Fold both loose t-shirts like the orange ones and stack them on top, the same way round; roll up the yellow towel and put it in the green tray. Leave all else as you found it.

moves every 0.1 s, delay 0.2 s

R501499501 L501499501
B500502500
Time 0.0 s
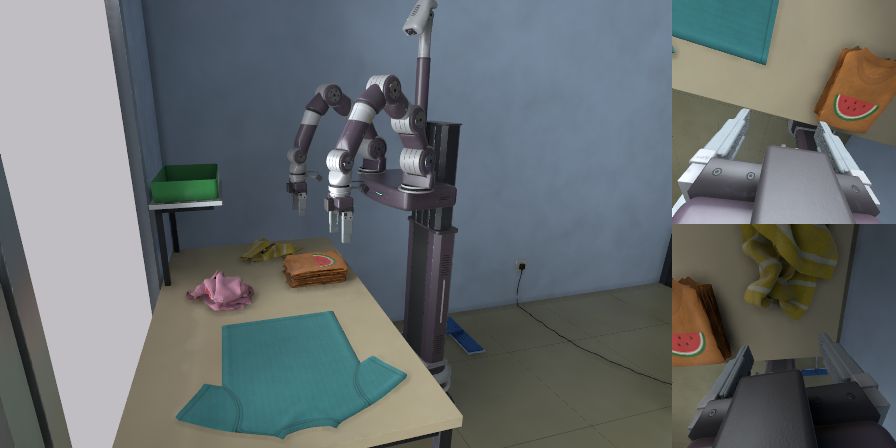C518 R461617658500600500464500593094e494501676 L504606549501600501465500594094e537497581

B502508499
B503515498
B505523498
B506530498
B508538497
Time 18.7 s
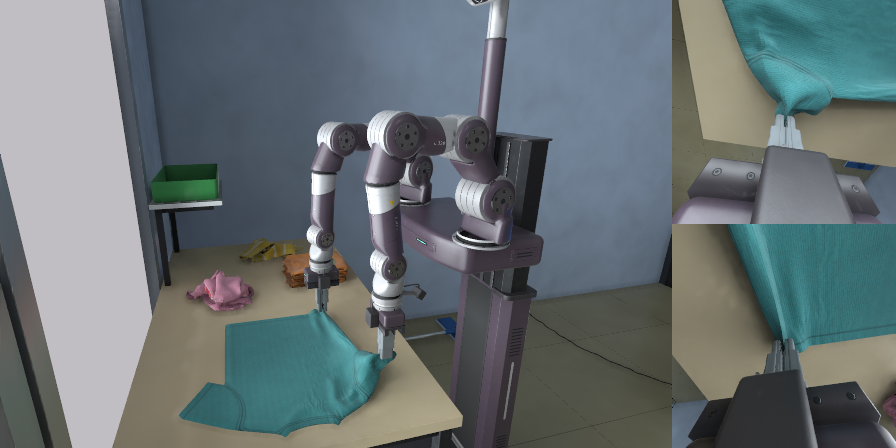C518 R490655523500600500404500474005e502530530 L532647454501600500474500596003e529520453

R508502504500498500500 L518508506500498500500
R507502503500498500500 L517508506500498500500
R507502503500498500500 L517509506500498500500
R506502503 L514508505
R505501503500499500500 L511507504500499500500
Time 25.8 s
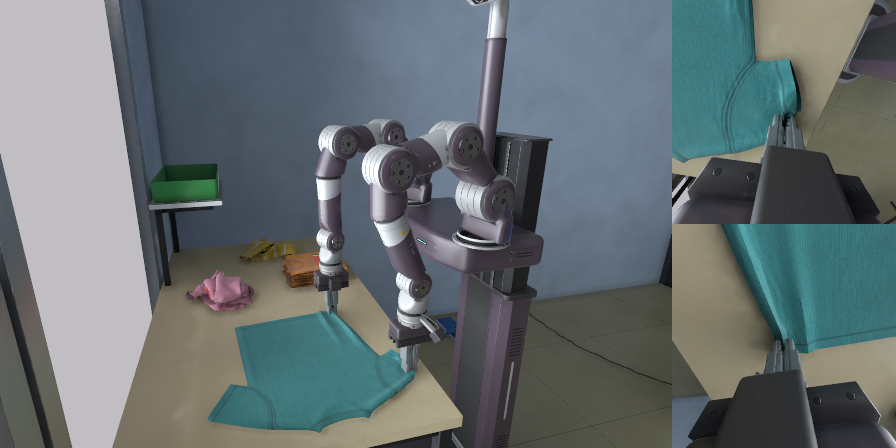C518 R496658526500600500405500467005e502532529 L545660459501600500594499533002e527536451

L498502499
hold
hold
L499500500
R500497500 L498492499
R500495500 L497482499
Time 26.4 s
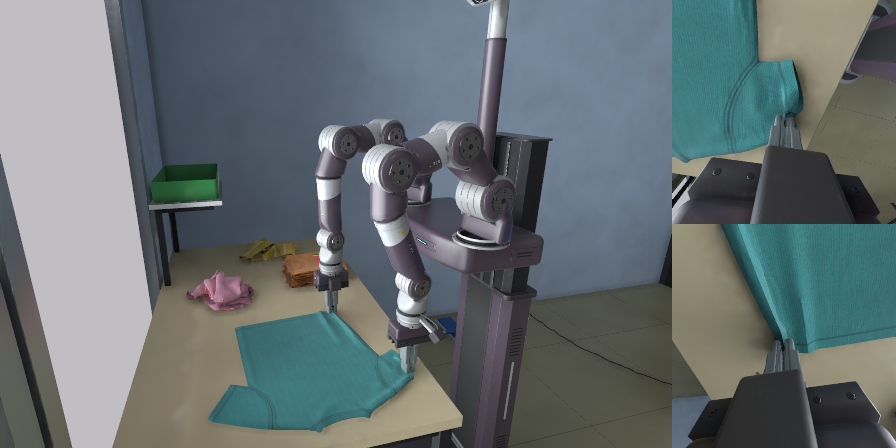C518 R496658526500600500405500467005e502532529 L544660459500600500594500533002e527536451

R500494501e504495503 L495478499
R499494501e506497505 L492479498e502486503
R499495500e504497503 L488481496e502478503
R498495499e502497502 L485482495e506478505
R497496499e501498502 L482484494
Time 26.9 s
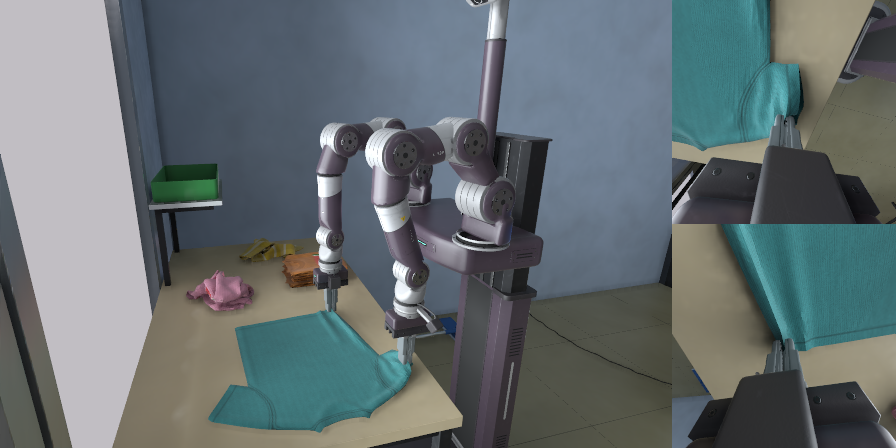C518 R495656525500600500405500467005e504530531 L541652458500600500594500533002e528527452

R496496499e501498503 L481484493
R496496499 L478486492
R496497500 L477489492
R495497499e500500501 L475491491e495493500
R496498499 L474493491
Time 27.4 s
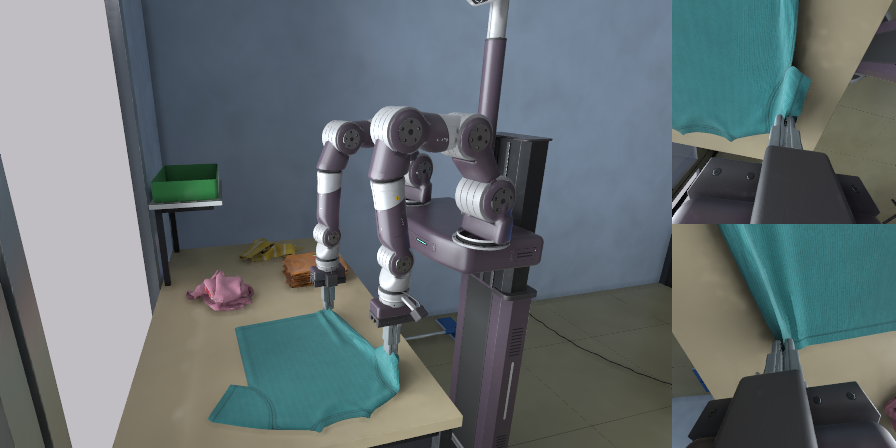C518 R493654525500600500405500467005e505528532 L530643454500600500594500533002e531516454

R496498499 L477496492
R497499499 L481497493
R497499499 L482497493
R497499499 L481500494
R496499499 L479501493
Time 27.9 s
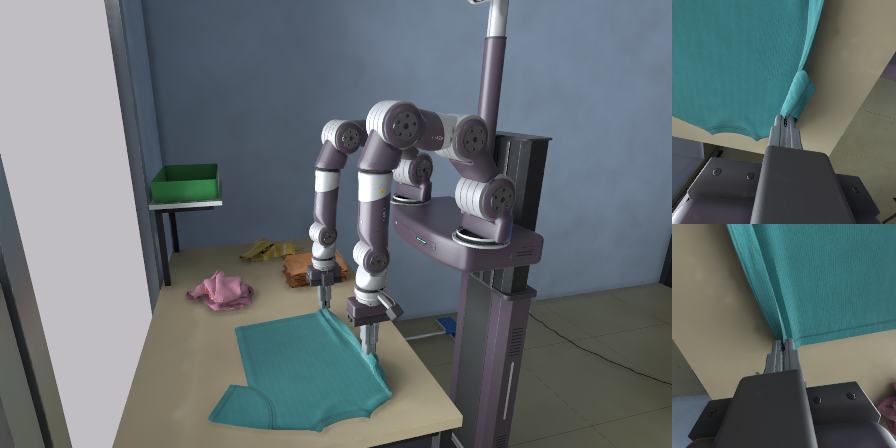C518 R491653524500600500405500467005e505528532 L518640450500600500594500533002e529514454

R496500499 L478503493
R496500499 L477505492
R496501499 L477507492
R496501499 L479508493
R497502499 L481510494
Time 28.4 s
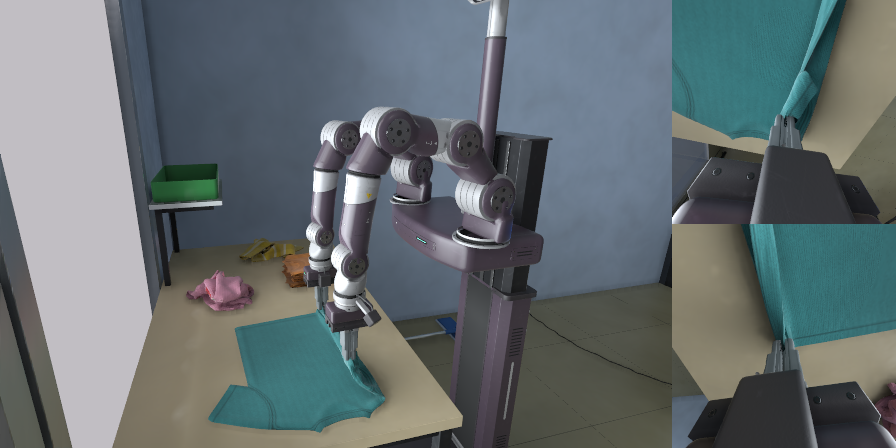C518 R488654523500600500405500467005e504529532 L506642446500600500594499533002e525518453

R497502499 L484512494
R498502500 L486513495
R499502500 L490514497
R499503500 L493515498
R499503500 L495515498
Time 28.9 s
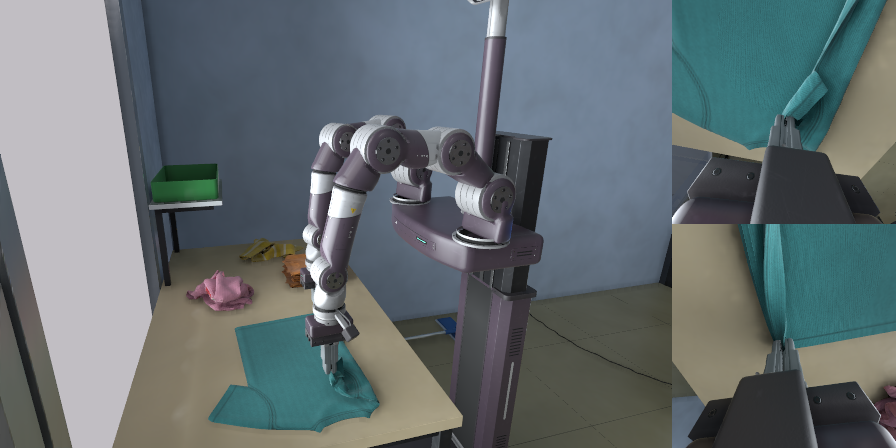C518 R486655522500600500405500467005e503531532 L495649442500600500594499533002e520528451

R500502500 L497511499
hold
L501500501
hold
hold
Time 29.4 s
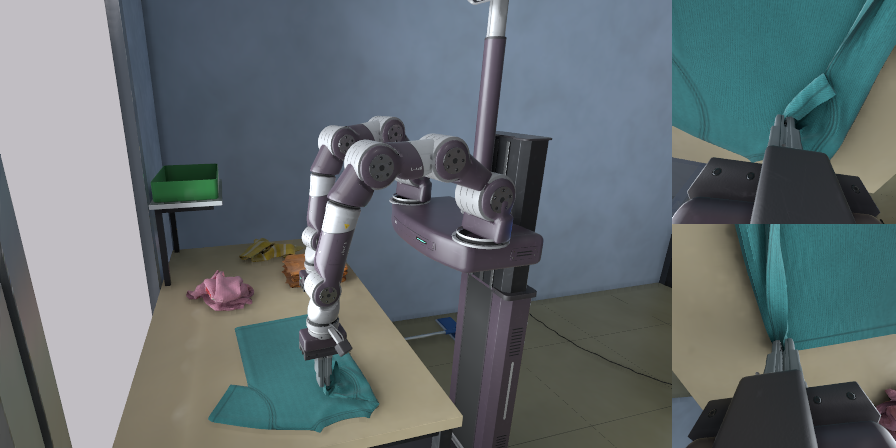C518 R486656522500600500405500467005e502532532 L493655441500600500594500533002e518533451

hold
R496500499 L497500499
R491500497 L494501498
R490500497 L493501498
R492500498500500500504 L494500498500500500510
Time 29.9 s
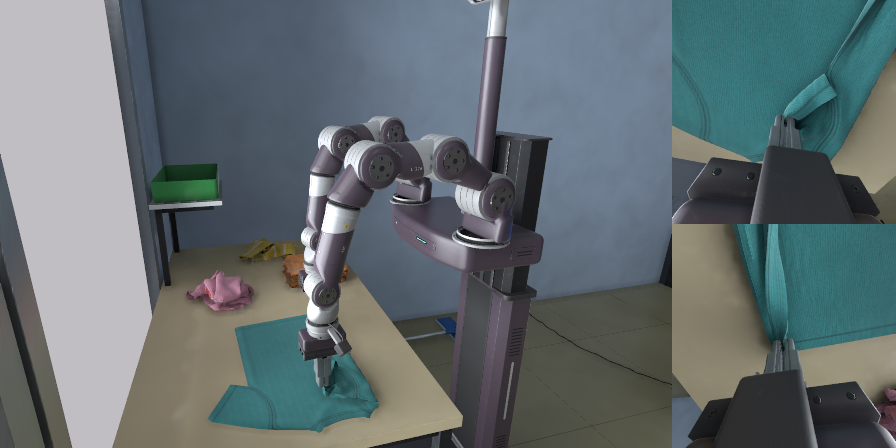C518 R484656522500600500405500467005e502532532 L492655441500600500594500533002e518534451

R495499499 L495499499500500500507
R496499499500500501509 L496499499499500500505
R497499499 L498499499
R498499499500500500508 L498499499500500500509
R498499499 L497499499
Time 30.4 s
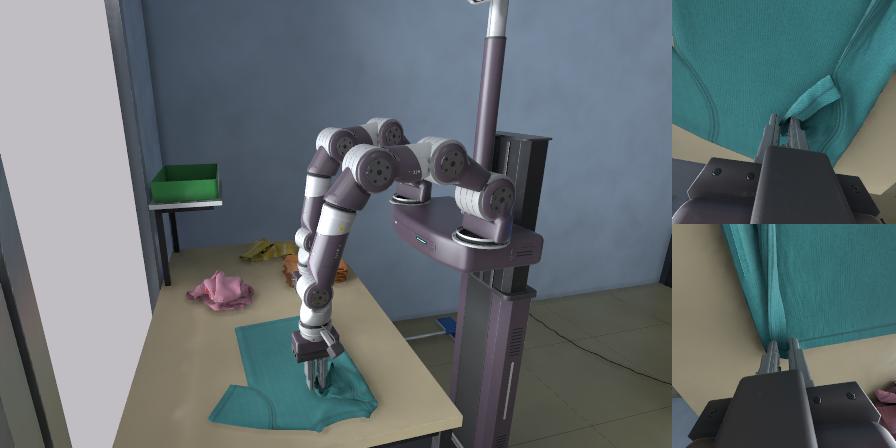C518 R481657520500600500405500467016e501533532 L489656440500600500594500533016e517535451

R496500499 L496499499
R493499498 L492499498
R490499497499500500505 L488499496500500500505
R487499496 L484499494
R484499495500500501503 L481498493
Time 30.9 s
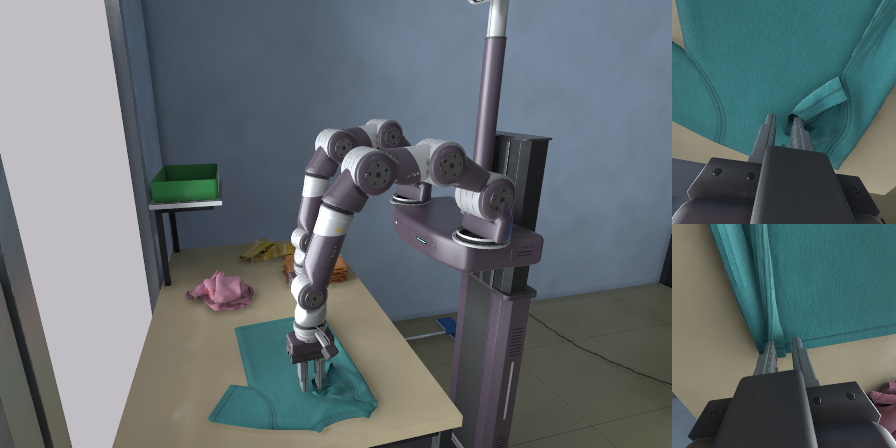C518 R477657519501600500405500467029e500534532 L485656438501600500594499533030e516537450

R484498494 L480498494
R485497495 L482497494500500501503
R486493497 L485493495
R487487499 L488487496
R487479502 L490480497
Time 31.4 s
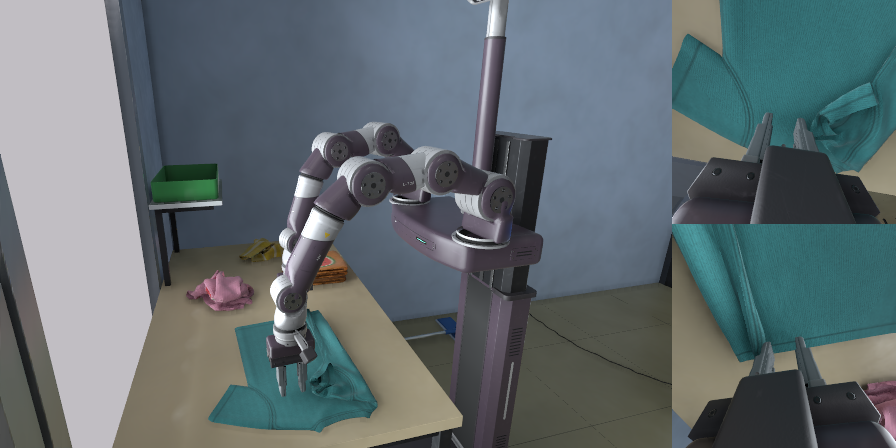C518 R468655516500600500405500467032e498536532 L475654434500600500594500533033e514542450

R487472504 L492473497
R487466506 L493467498
R489465506 L494466499
R494477505 L497478500
R498492502 L500492500
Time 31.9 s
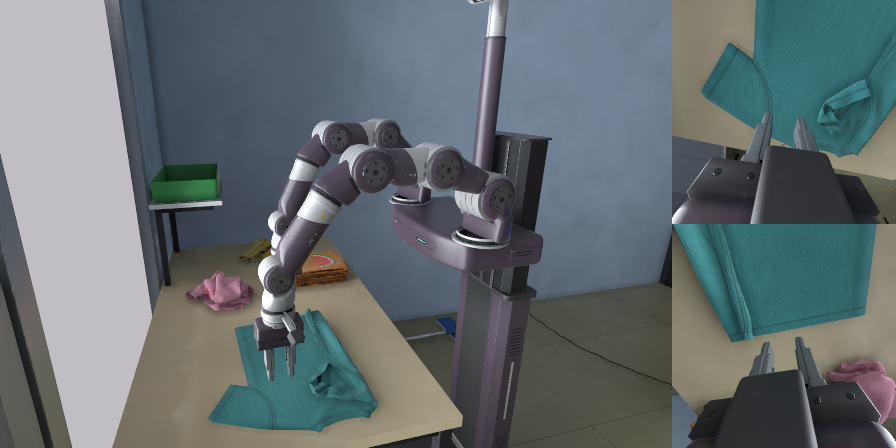C518 R462642518500600500406499467032e498529535 L470642433500600500594500533033e515535450

R500499500
L500499500
hold
hold
hold
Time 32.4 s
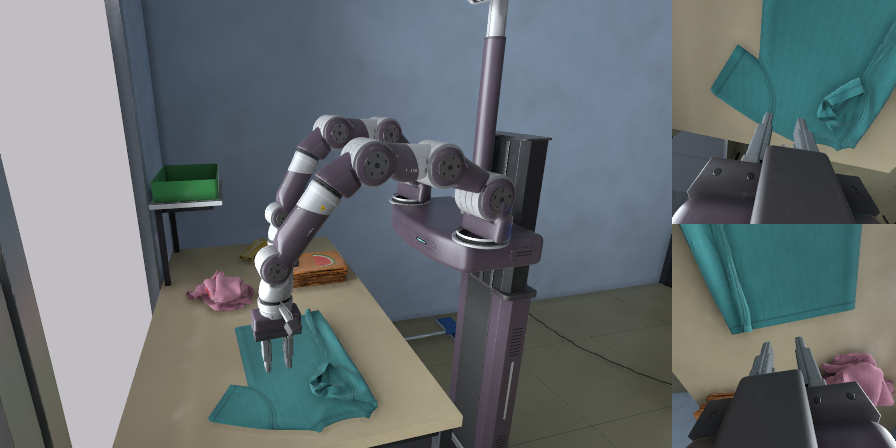C518 R460638518500600500405500467032e499525537 L470638433500600500594500533033e516532450

hold
R501499501 L501499501
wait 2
R515505501500500500493 L519504506500500500493
R528510502500500500485 L535509511500500500485
R532511502 L541511513
R529511502500500500492 L538511512500500500492
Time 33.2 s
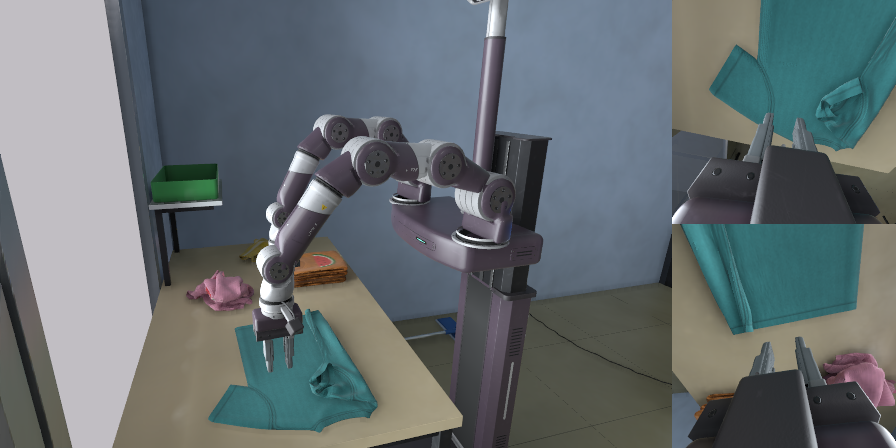C518 R463639519500600500405500467025e499525537 L472639434500600500594500533026e517531451

R525512502 L533512511
R522513502500500499491 L528512510500500499491
R518513502 L522512508
R515513502 L518512507
R511513502 L514513506
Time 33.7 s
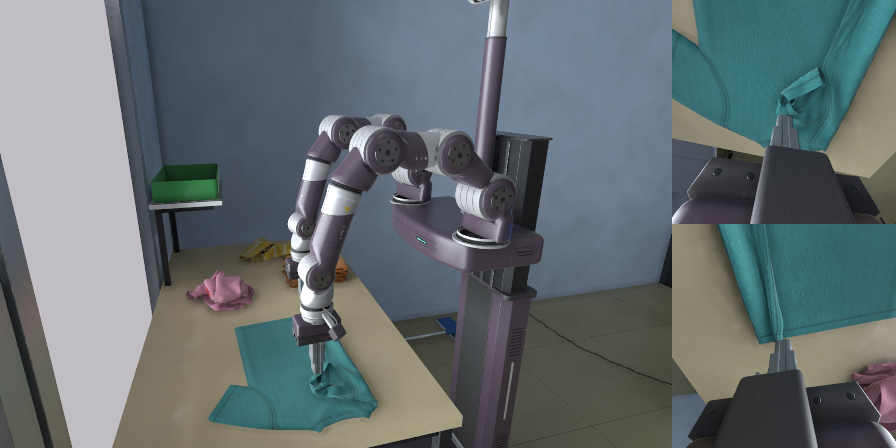C518 R477646519500600500405500468000e503525534 L491646439500600500594500533000e521526451

R509514502 L512515505
R506515501 L509515504
R505515501 L508514503
R504511502 L506511502
R503508502 L503507502
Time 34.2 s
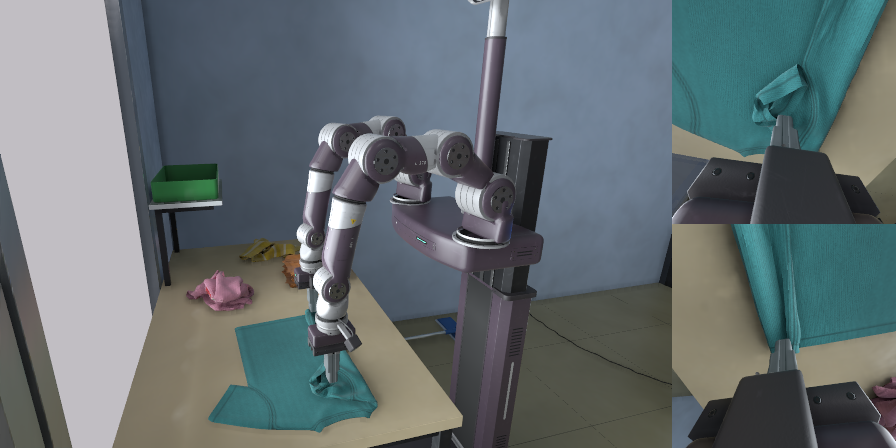C518 R483655519500600500405501467000e502532531 L499655442500600500594500533000e520532450

R500504500 L499503501
R498501499 L495501499
R495499499 L489499497
R492499498 L484499495
R489500496 L480499494
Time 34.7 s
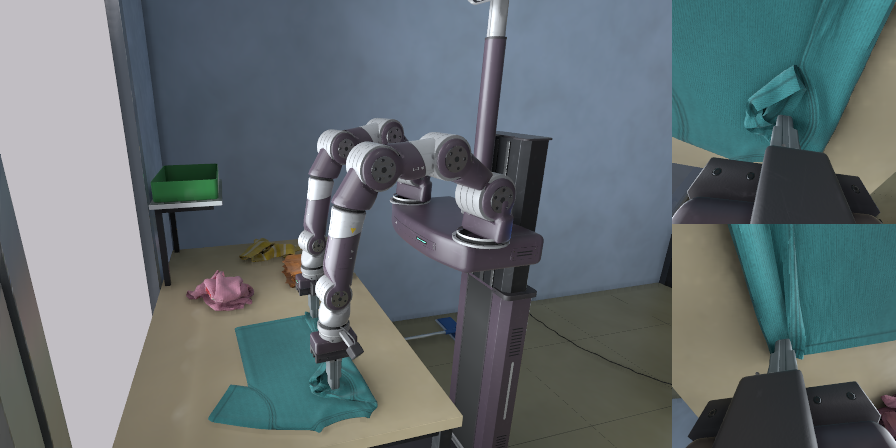C518 R483658519500600500405500467000e502535531 L499658442500600500594500533000e519534450

R487500495 L477500493
R486500495 L475499493
R485499495 L475499493
R484499495 L475499492
R483499494 L477499492
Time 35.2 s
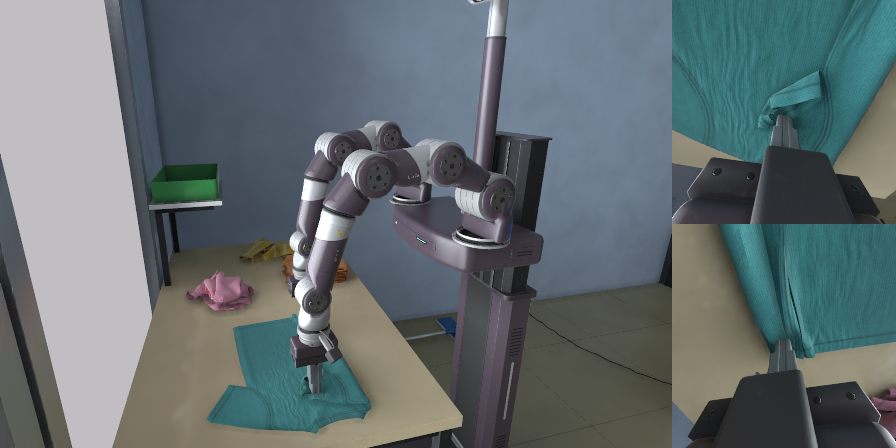C518 R477659517501600500405501468000e500537531 L487658439501600500594499533000e516539450

R484500494 L480499493
R484499495500500501511 L483499495499500501511
R483494496 L486494496
R481489497499500500510 L489489496500500500510
R480482499 L490481496
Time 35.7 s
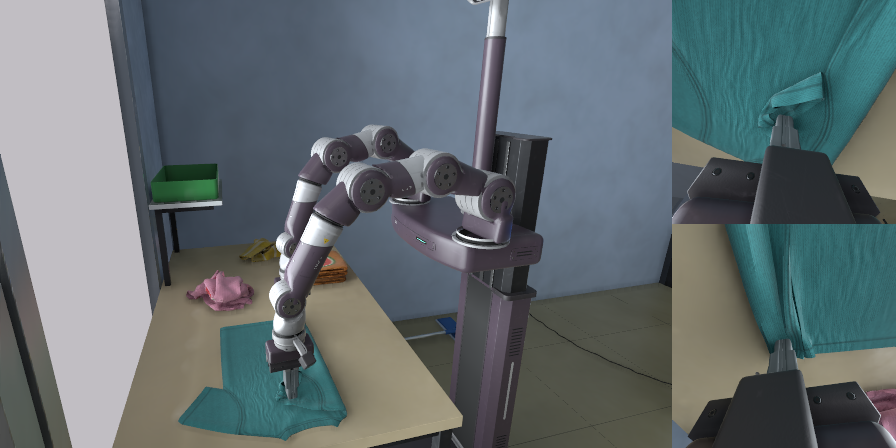C518 R467659514500600500405501467011e497540531 L475658435501600500594499533011e514545450

R479475500500500501511 L492475497500500500511
R477470501 L493470497
R478470502 L495471498
R486481502 L497482499
R495493501 L499493500
